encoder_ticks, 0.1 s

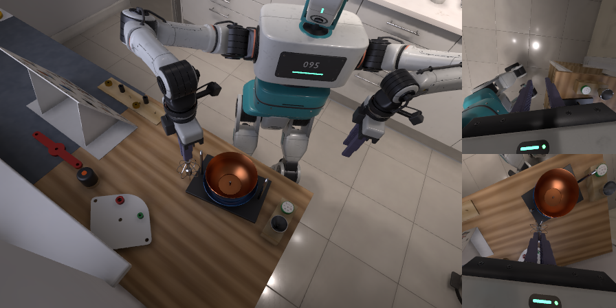R joints 130 59 -111 94 -69 103 -86, 442 -354 1043, 0 0 -100, 87 49 0, 7. L joints 124 40 -101 119 118 -87 -31, 350 140 996, 0 0 -100, 96 -29 0, 34. Torso joints 299. Base. Camera 820 -272 1647, -54 5 -84, -3 100 8
3524,2723,788,3118,1257,3215,1069,7,3457,2507,894,3406,3386,1053,1693,34,299,0,0,2048

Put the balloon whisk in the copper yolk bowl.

3522,2678,812,3106,1281,3222,1056,0,3457,2507,894,3406,3386,1053,1693,34,299,0,0,2048
